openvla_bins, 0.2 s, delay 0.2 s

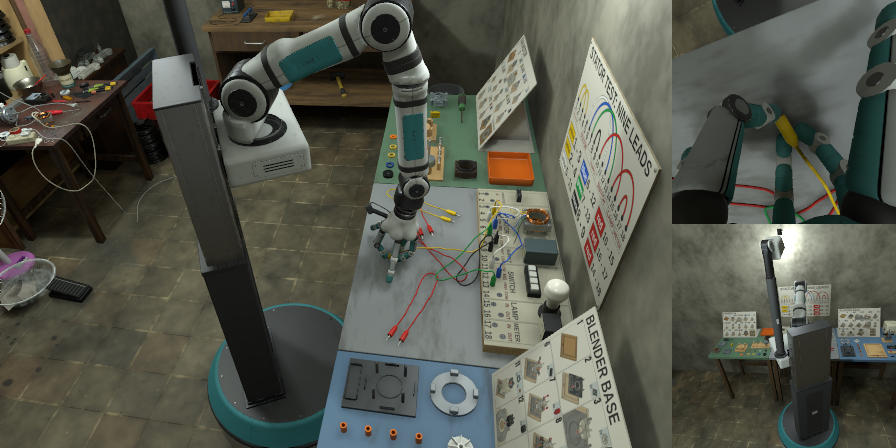R 159 86 1410, -15 76 63, 98 2 20, 22, tips 0 -19 145, 107 -34 135, 12 15 146, -11 15 146, -102 -33 138. Base. Camera 1017, -7 -75 -66

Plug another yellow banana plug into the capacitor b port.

128 127 127 125 113 146 34 128 128 128 128 128 128 128 128 128 128 128 128 128 128 128 128 128 128
